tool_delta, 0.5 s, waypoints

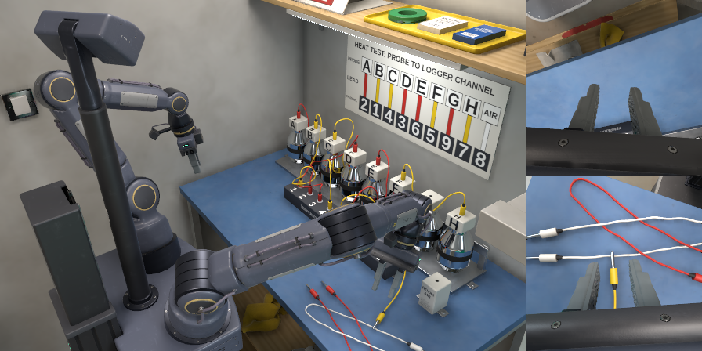R 259 910 878, -32 88 -35, -82 -7 57, 32. L -243 768 1280, 17 98 2, -13 0 99, 32. Base. Camera 1030, -3 54 84, 100 5 0

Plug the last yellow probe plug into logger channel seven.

R470500530506511505500 L500500500500500500500 B500500500
